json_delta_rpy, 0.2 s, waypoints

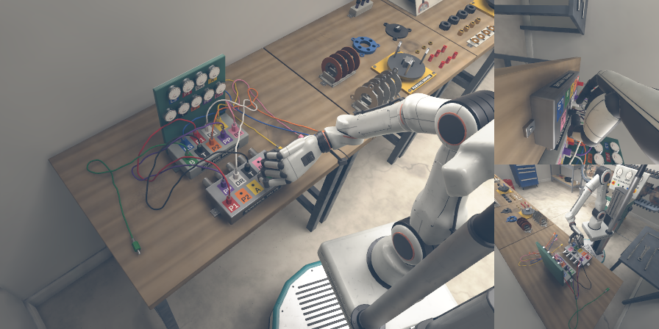R 448 283 77, 56 62 -55, -72 70 6, 15, tips 22 41 154, 25 92 157, 9 62 97, -14 59 85, -31 57 77. Base. Camera -175 574 1059, 54 -21 -82, -30 -95 5

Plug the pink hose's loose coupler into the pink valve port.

{"arm": {"position": {"x": -4.6, "y": -31.2, "z": -3.9}, "rotation": {"roll": -9.2, "pitch": 10.8, "yaw": -3.5}, "grip": 0.14, "thumb": {"thumb_x": 1.0, "thumb_y": -3.5, "thumb_z": 0.7}, "index": {"index_x": -0.2, "index_y": 3.3, "index_z": 0.0}, "middle": {"middle_x": -1.0, "middle_y": 0.5, "middle_z": 7.3}, "ring": {"ring_x": 0.0, "ring_y": -3.2, "ring_z": 4.8}, "little": {"little_x": 1.4, "little_y": -2.2, "little_z": 4.0}}, "base": {"forward": -0.1, "left": 0.2, "turn_left": 0.0}}
